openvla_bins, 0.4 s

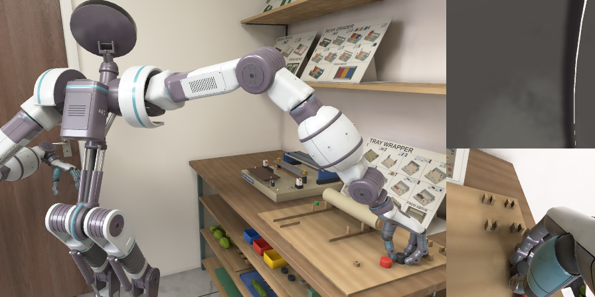R 527 318 948, 2 97 24, 97 3 -22, 15, tips 21 39 153, 34 74 155, 9 76 154. L -761 203 1564, 19 96 -20, -98 20 7, 93, tips 21 -1 153, 30 -115 154, 6 -115 154. Base. Camera 1397, -2 -97 -24

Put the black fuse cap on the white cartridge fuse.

128 123 127 128 128 128 1 128 128 128 128 128 128 128 128 128 128 128 128 128 128 128 199 128 128 128 128 128 128 128 128 128 128 128 128
